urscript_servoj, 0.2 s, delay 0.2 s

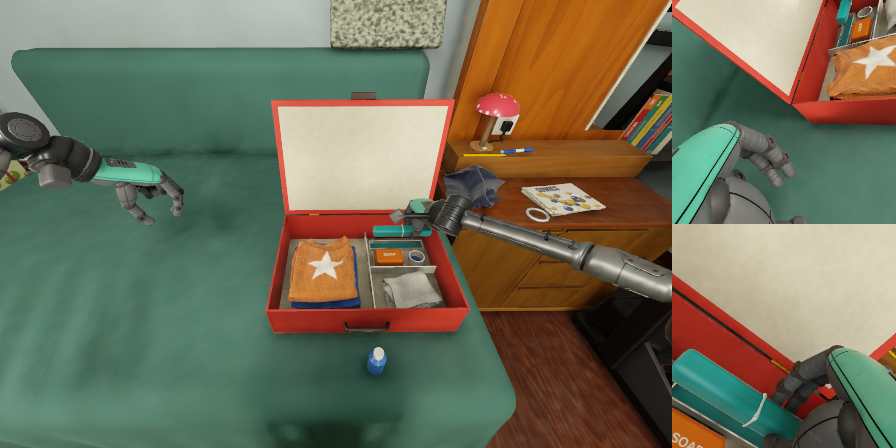R joints 84 39 -90 72 35 -38 61, 727 -209 123, 19 1 -98, 98 1 19, 22, tips 15 29 124, 24 65 125, 6 65 125, -10 42 56, -22 42 51. L joints 62 54 -27 77 83 -78 -40, 619 360 269, 1 0 -100, -69 73 -1, 34, tips 15 -23 125, 24 -71 125, 7 -72 126, -10 -40 66, -22 -39 59. Torso joints 141. Base. Head 0 27. Camera 207 0 622, 73 0 -68, 0 -100 0
servoj([1.4729, 0.6771, -1.5716, 1.2586, 0.6125, -0.6657, 1.0687]) # right
rq_move(198) # right
set_thumb([0.015, 0.029, 0.124]) # right
set_index([0.024, 0.065, 0.125]) # right
set_middle([0.006, 0.065, 0.125]) # right
set_ring([-0.010, 0.042, 0.056]) # right
set_little([-0.022, 0.042, 0.051]) # right
servoj([1.0880, 0.9387, -0.4774, 1.3488, 1.4573, -1.3675, -0.7027]) # left
rq_move(166) # left
set_thumb([0.015, -0.023, 0.125]) # left
set_index([0.024, -0.071, 0.125]) # left
set_middle([0.007, -0.072, 0.126]) # left
set_ring([-0.010, -0.040, 0.066]) # left
set_little([-0.022, -0.039, 0.059]) # left
set_torso([0.141])
set_base([0.000, 0.000, 0.0000])
set_head([-0.0009, 0.4788])

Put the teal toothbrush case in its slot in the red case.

servoj([1.4223, 0.5478, -1.5701, 1.0237, 0.6171, -0.5540, 1.0276]) # right
rq_move(236) # right
set_thumb([0.017, 0.041, 0.121]) # right
set_index([0.023, 0.060, 0.124]) # right
set_middle([0.006, 0.059, 0.123]) # right
set_ring([-0.010, 0.043, 0.056]) # right
set_little([-0.021, 0.042, 0.051]) # right
set_ring([-0.010, -0.041, 0.065]) # left
set_little([-0.021, -0.039, 0.059]) # left
set_base([0.000, 0.000, 0.0002])
